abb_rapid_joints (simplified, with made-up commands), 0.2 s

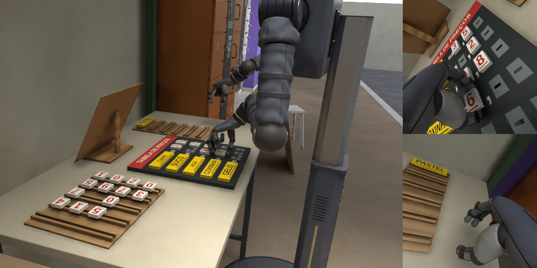R joints 26 74 -63 118 15 -38 84, 459 -298 979, 12 21 -97, 99 -9 10, 43, tips 15 18 125, 24 75 126, 6 76 125, -10 40 66, -22 39 59. L joints -7 17 -63 115 -38 -96 66, 270 71 885, -3 22 -97, -98 -17 0, 34, tips 14 -21 125, 23 -70 125, 6 -70 125, -10 -43 56, -22 -42 51. Torso joints 879. Base. Camera -164 1169 1344, 40 -86 -32, -89 -44 6
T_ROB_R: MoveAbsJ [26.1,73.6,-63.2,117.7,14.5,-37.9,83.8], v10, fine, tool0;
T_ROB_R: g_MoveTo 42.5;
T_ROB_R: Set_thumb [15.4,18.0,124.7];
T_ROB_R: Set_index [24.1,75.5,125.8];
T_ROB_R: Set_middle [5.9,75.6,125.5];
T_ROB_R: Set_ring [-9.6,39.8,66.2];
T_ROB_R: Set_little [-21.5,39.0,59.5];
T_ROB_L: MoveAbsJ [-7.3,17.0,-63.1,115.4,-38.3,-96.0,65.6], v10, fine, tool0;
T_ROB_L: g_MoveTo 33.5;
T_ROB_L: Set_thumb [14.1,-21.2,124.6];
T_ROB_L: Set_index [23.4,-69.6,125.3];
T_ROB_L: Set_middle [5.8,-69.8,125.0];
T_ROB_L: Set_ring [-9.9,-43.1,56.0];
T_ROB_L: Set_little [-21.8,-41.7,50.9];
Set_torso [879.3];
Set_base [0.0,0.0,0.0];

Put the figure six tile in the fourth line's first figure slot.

T_ROB_R: MoveAbsJ [26.2,73.5,-63.2,117.7,14.6,-37.9,83.7], v10, fine, tool0;
T_ROB_R: g_MoveTo 42.7;
T_ROB_R: Set_thumb [15.3,18.0,124.6];
T_ROB_R: Set_index [24.0,74.7,125.8];
T_ROB_R: Set_middle [6.0,75.8,125.4];
T_ROB_R: Set_ring [-9.6,39.9,66.3];
T_ROB_R: Set_little [-21.4,39.0,59.5];
T_ROB_L: MoveAbsJ [-7.3,17.1,-63.0,115.3,-38.2,-95.8,65.7], v10, fine, tool0;
T_ROB_L: g_MoveTo 18.7;
T_ROB_L: Set_thumb [14.1,-30.1,122.6];
T_ROB_L: Set_index [23.3,-65.6,124.3];
T_ROB_L: Set_middle [5.8,-65.8,124.0];
T_ROB_L: Set_ring [-10.0,-43.3,55.9];
T_ROB_L: Set_little [-21.4,-41.7,50.8];
Set_base [0.2,0.0,0.0];
